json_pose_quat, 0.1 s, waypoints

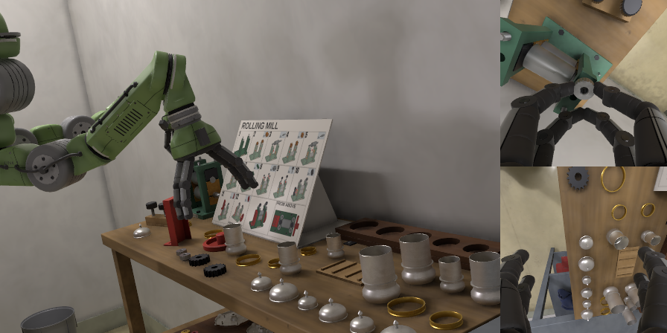R 380 -499 184, 14 -15 -98, 99 1 14, 126, tips 18 -74 147, 18 74 147, -18 74 147, -18 -74 147. L 635 203 175, 9 6 -99, -55 83 0, 16, tips 19 16 145, 18 -16 145, -18 -4 146, -18 5 145. Base. Camera -134 -1593 430, 47 87 -16, 85 -50 -17
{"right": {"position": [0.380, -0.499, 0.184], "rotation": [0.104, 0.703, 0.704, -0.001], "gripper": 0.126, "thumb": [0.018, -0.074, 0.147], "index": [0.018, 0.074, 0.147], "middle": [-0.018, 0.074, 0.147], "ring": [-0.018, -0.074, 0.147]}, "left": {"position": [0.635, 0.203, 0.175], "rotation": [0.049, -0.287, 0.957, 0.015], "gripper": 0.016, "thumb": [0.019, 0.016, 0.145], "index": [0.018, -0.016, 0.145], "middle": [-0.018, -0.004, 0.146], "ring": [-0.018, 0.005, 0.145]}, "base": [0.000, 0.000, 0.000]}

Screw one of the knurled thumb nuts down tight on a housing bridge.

{"right": {"position": [0.380, -0.500, 0.183], "rotation": [0.104, 0.702, 0.704, -0.003]}, "left": {"position": [0.637, 0.195, 0.175], "rotation": [0.051, -0.047, 0.998, 0.003], "gripper": 0.001, "thumb": [0.019, -0.015, 0.126], "index": [0.018, 0.029, 0.113], "middle": [-0.018, 0.041, 0.107], "ring": [-0.018, -0.038, 0.109]}}
